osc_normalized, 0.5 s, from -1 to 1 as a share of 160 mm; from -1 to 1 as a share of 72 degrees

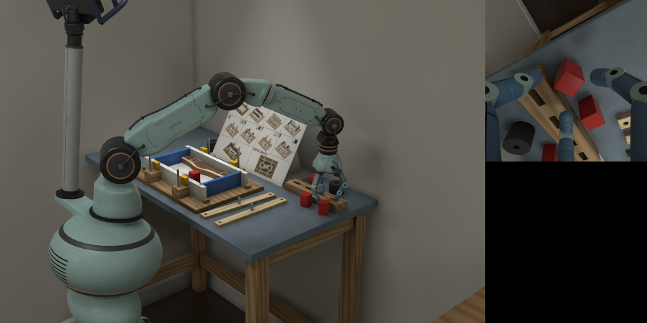R 550 -307 72, 0 0 -100, -52 85 0, 59, tips 0 -37 146, 33 19 147, -33 19 146. Base. Camera -866 -1520 931, 61 70 -37, 75 -66 0

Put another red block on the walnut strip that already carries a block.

[-0.001, 0.007, -0.152, 0.000, 0.000, 0.000, 0.17, 0.000, 0.000, 0.000, 0.000, 0.000, 0.000, 0.000, 0.000, 0.000, 0.000, 0.000, 0.000]
